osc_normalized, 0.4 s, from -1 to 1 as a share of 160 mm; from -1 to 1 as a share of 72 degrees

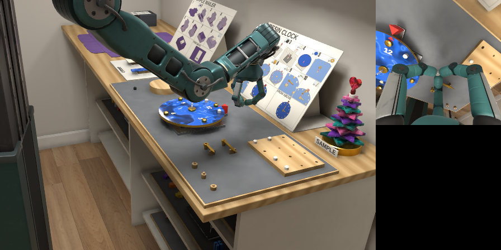R 521 304 946, 0 0 -100, 26 -97 0, 7, tips 0 -12 136, 10 6 136, -10 6 136. Base. Camera 117 -837 1467, 18 88 -45, 98 -18 4

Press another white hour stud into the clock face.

[-0.411, 0.434, 0.004, 0.001, -0.002, 0.111, 1.00, 0.000, 0.000, 0.000, 0.000, 0.000, 0.000, 0.000, 0.000, 0.000, 0.000, 0.000, 0.000]
